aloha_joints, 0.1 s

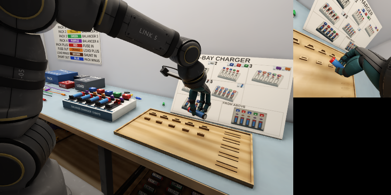R joints 49 5 15 105 9 35 -13, 457 -236 924, 0 3 -100, 90 -44 -1, 13, tips 12 26 104, 17 52 105, 4 52 105. Torso joints 407. Base. Camera -40 -338 1130, 82 48 -32, 51 -86 3
[0.852, 0.091, 0.256, 1.827, 0.151, 0.604, -0.234, 0.17, 0.012, 0.026, 0.104, 0.017, 0.052, 0.105, 0.004, 0.052, 0.105, 0.407, 0.000, 0.000, 0.000]

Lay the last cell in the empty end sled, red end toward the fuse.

[0.627, 0.058, 0.298, 1.859, -0.309, 0.624, 0.554, 0.01, 0.014, 0.039, 0.100, 0.017, 0.043, 0.102, 0.004, 0.048, 0.103, 0.407, 0.000, 0.000, 0.001]
